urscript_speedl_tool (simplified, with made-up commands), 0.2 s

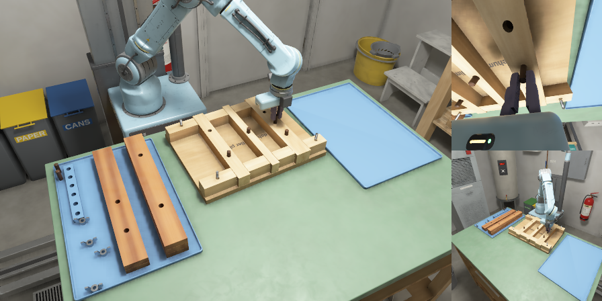R 168 730 925, 0 100 0, 91 0 42, 11. Base. Camera 821, 0 69 72, 100 0 0

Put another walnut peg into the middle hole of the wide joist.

speedl(in_tool([0.000, 0.000, 0.005, 0.00, 0.00, 0.00]), a=5)
rq_move(225)
set_base([0.000, 0.000, 0.00])
